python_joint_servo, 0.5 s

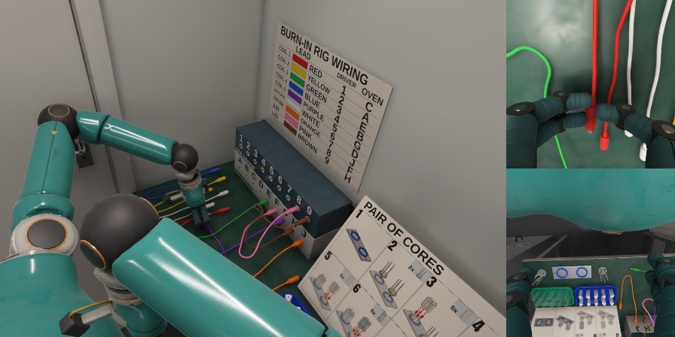R joints 156 56 -54 124 147 -98 26, 197 -63 326, 0 0 -100, 0 100 0, 126, tips 0 -75 146, 12 74 147, -12 74 147. L joints 99 102 -79 119 94 -67 -59, 460 363 22, 13 -5 -99, 17 99 -3, 4, tips 0 13 128, 12 -6 130, -12 -10 130. Torso joints 367. Base. Camera 169 -317 840, 43 63 -64, 85 -52 6
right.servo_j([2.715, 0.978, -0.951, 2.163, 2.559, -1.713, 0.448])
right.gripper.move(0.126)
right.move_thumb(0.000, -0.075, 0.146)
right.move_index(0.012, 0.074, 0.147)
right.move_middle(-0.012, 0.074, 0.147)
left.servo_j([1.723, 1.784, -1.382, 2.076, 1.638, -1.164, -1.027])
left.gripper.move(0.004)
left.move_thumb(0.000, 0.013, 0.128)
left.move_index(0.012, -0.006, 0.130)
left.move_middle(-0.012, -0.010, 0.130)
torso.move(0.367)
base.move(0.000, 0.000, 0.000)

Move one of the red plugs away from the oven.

right.servo_j([2.714, 0.978, -0.952, 2.163, 2.558, -1.713, 0.447])
left.servo_j([1.632, 1.921, -1.412, 2.245, 1.585, -1.049, -1.024])
left.gripper.move(0.000)
left.move_thumb(0.000, -0.001, 0.120)
left.move_index(0.012, 0.005, 0.123)
left.move_middle(-0.012, 0.000, 0.124)
